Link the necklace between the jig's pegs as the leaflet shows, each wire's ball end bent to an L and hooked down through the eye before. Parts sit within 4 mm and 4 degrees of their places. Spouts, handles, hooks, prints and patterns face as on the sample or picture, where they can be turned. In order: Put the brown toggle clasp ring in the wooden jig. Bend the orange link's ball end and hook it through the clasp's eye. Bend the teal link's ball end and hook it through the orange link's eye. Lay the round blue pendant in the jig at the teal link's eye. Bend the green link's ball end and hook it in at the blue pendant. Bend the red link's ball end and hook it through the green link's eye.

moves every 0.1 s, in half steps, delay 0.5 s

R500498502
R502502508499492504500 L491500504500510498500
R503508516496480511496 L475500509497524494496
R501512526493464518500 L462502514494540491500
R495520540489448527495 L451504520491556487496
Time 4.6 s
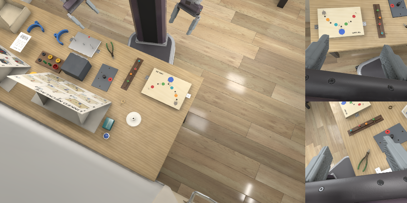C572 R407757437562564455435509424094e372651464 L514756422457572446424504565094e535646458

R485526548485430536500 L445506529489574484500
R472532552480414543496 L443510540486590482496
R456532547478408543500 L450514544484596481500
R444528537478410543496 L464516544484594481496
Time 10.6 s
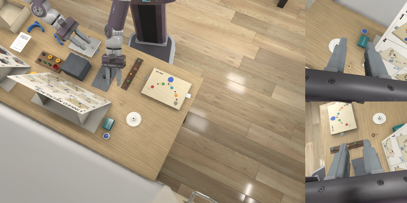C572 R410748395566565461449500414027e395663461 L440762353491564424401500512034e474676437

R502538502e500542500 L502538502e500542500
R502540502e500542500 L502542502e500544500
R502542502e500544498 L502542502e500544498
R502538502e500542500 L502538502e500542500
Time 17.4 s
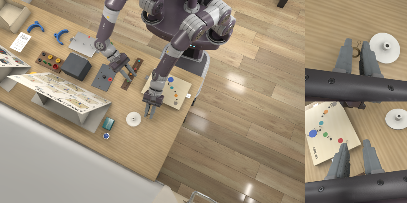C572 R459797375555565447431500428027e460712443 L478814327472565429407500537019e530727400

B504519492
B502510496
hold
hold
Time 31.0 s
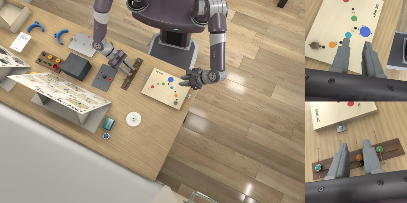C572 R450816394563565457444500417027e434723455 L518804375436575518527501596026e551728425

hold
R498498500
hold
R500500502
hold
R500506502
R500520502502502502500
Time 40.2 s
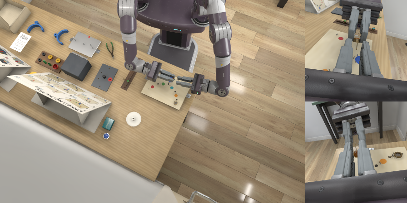C572 R508802378593516468467503406012e455737438 L512805377405518527528500596018e559748412

hold
hold
R498500502499500496500 L498498502500500502500
R498500502499500494500 L498498502501500506500
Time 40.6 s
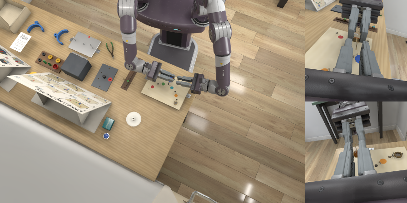C572 R508802378593516468467503406012e455737438 L512805377406519527528500596001e558748412

R498500502499500494500 L498498502502500508500
R500500502498500492500 L498498502502500508500
hold
L498496502500500502517
hold
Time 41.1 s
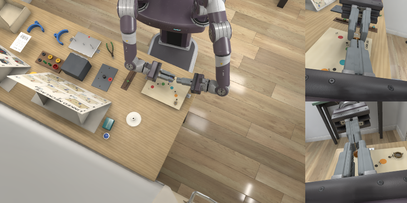C572 R507802378594514468467503406012e455738437 L512805377406518527528500596001e559749412

hold
R498498502
hold
hold
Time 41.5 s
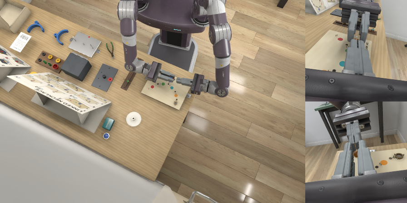C572 R508802378594510468467504406012e455740437 L512805377405514528528500596002e559750411

L510498500500500498500
R498494502 L523498493497500494500
R500478502 L537502479495500487500
R500456502 L542508465494500479500
R500432500500502502500 L540516455493500473500
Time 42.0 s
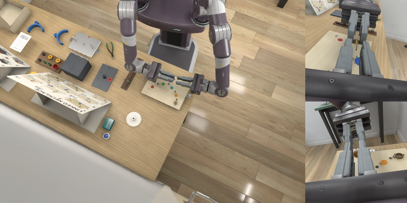C572 R508802378594511468467504406012e455740437 L512805377405513528528500596018e559750411

R500420498503506504500 L536520452492500471500
R502444491507516507500 L525516461493500477500
R505474485512526510500 L515510473495500485500
R505492483515530513500 L508506486498500490500
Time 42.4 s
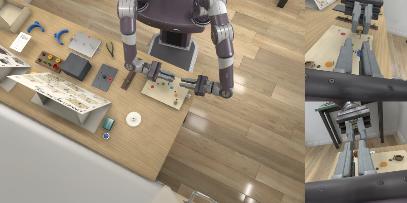C572 R508798378594511467467504406012e455736438 L519806372407523527528500596018e562750410

R503498483515530515500 L503502495
R503500483515532515500
R503500483515532513500
R501500485515532513500
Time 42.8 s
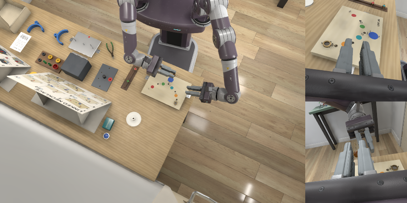C572 R508786375589518457455507411012e457724447 L526809363412540526529500596018e563752406

R501500485515530515500
R501500485517532515500
R501498484515532513500
R501498485515532513500
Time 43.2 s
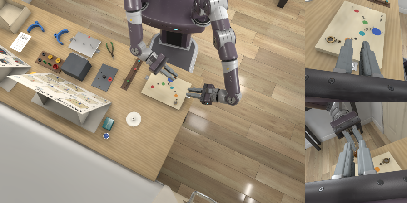C572 R509786371574533441435512425012e462718454 L526810362413541526528499596018e563753406

R500498488515530515500
R500498488515530515500
R500498488515532513500
R500498488515532515500
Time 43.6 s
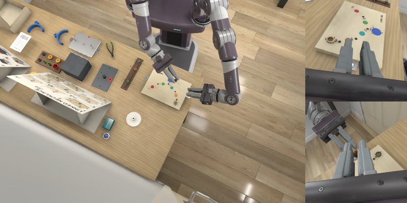C572 R510787367554547430418512444012e467714459 L526810362413541526528499596018e563753406

R500502490515530515500
R500516490515528513500
R498536492512526512500
R497558494505516507500
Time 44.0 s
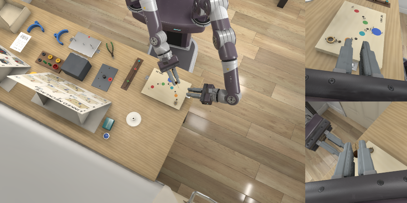C572 R510787363531561427406508467012e471715461 L526810362413541526528499596018e563753406

R498576500500506502500
R498582502
R496584503
R496566503
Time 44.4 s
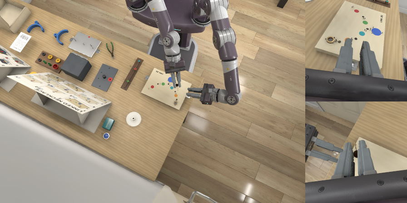C572 R511791360509571430401501488012e477722458 L526810362413541526528499596018e563753406

R498544502
R498522502
R499508504
Re498510502 Le500500498
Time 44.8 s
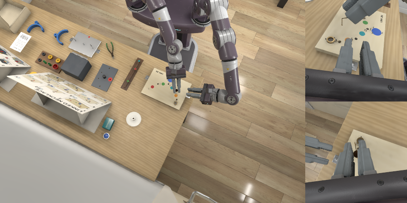C572 R511809360506572431400500491012e480733454 L526810362413541526528499596018e563753406

hold
hold
hold
hold
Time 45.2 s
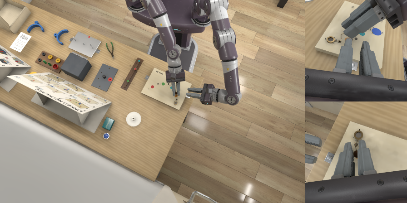C572 R511816360506572431400500491012e480738454 L526810362413541526528499596018e563753406

R500504498
R499508496500502500500
R499506496
R498504500
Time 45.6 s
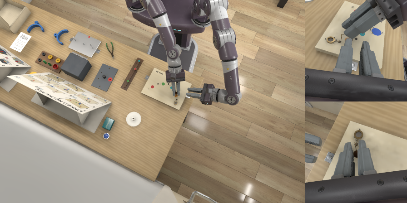C572 R511816360506572431400500491012e480739454 L526810362413541526528499596018e563752406

R498506502
R498504502
R498504502
R498506502
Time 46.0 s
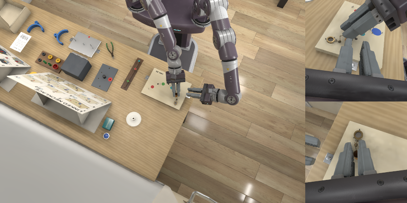C572 R511817359506572431400500492012e480740453 L526810362413541526528499596018e563752406

R498508502
R498508502
R499508504
R499506504
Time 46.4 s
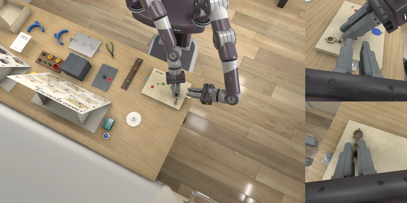C572 R511819359506572431400500492012e481741453 L526810362413541526528499596018e563752406

R498502502
hold
hold
R498500502500500500510
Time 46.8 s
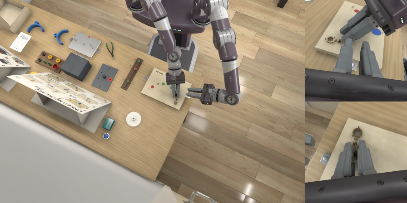C572 R511821359506572431400500492012e481743453 L526810362413541526528499596018e563752406

R498500502500500500507
hold
hold
R498492502 L495496507497500494500
R498478502 L491492514495500487500e488478521
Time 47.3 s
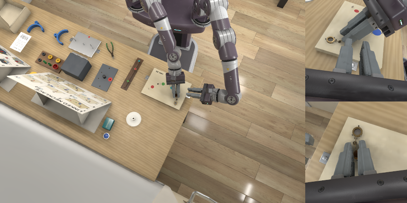C572 R511822359506572431400500492015e481743453 L526810362413541526528499596018e563753405

R487468515498494498500 L484486523494500479503
R463472540498482498500 L480482532490500471500
R442480558498472498503 L475480538489500465504
R430492569498468498500 L475480538489500465500
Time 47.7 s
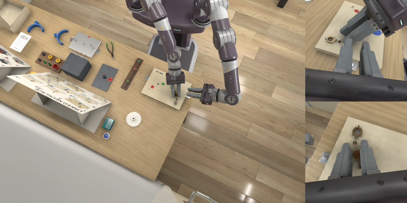C572 R511822360506572431400500492020e481743453 L526810362413542526528499596018e563751406

R427502575498466498500 L482482532492500469500
R428506579500464498500 L488488523493500477500
R427504577498464498500 L492492514495500487500
R427502575498464498500e460438492 L497494507499500494500e496494509
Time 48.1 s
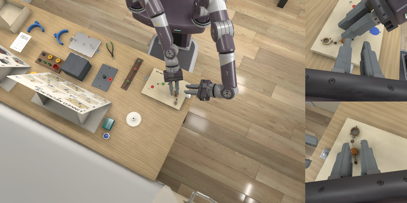C572 R506816365513571430402501483020e473736460 L522807367422558522528500596025e557739416

R427502577498464498503 L499496504500500498500
R428504579498464498500 L498498502500500498500
R426504582498464498500
R426502580498464498500
